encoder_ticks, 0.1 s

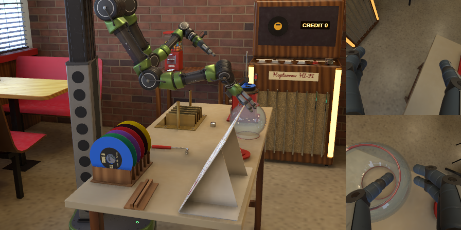R joints 11 24 80 37 -85 55, 733 -283 161, 64 -11 -76, 14 -96 26, 33, tips 0 -26 146, 12 25 146, -12 25 147. L joints 44 22 104 62 -103 64, 599 502 312, 74 10 -67, 14 -99 0, 126, tips 0 74 145, 12 -72 147, -12 -72 147. Torso joints 688. Base. Camera 420 -2177 690, -3 96 -28, 100 2 -2
2178,2321,2962,2467,1086,2671,33,0,-26,146,12,25,146,-12,25,147,2548,2294,3229,2749,873,2772,126,0,74,145,12,-72,147,-12,-72,147,688,0,0,2048

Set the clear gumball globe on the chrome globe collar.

2178,2327,2942,2468,1097,2662,34,0,-26,145,12,25,147,-12,25,147,2548,2294,3229,2749,873,2772,126,0,73,145,12,-72,147,-12,-72,147,688,0,0,2048
